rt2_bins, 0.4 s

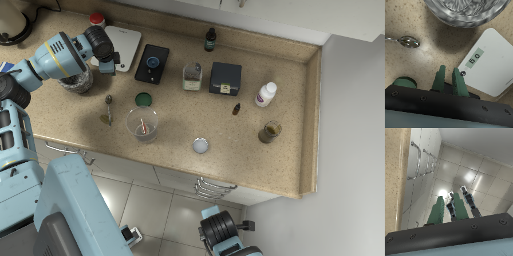R 415 -58 128, 7 -1 -100, -26 -96 -1, 22. L 419 637 75, 5 12 -99, 45 88 13, 16. Base. Camera 323 0 962, 24 28 -93, 84 -55 5

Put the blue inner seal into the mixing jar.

0 128 128 128 128 128 128 205 167 137 129 134 141 37 217 128 128 128
